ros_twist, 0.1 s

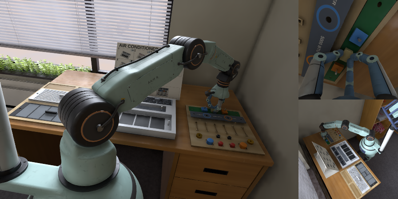R 463 -476 23, 1 0 -100, 100 3 1, 15, tips 0 -22 146, 7 10 142, -7 10 142. Base. Camera -364 -177 562, 84 7 -54, 13 -99 7

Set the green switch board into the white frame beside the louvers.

twist: {linear: {x: 0.000, y: 0.001, z: 0.089}, angular: {x: 0.00, y: 0.00, z: 0.00}}
gripper: {position: 0.000}
thumb: {thumb_x: 0.000, thumb_y: 0.000, thumb_z: 0.000}
index: {index_x: 0.000, index_y: 0.000, index_z: 0.000}
middle: {middle_x: 0.000, middle_y: 0.000, middle_z: 0.000}
cmd_vel: {linear: {x: 0.000, y: 0.000}, angular: {z: 0.00}}
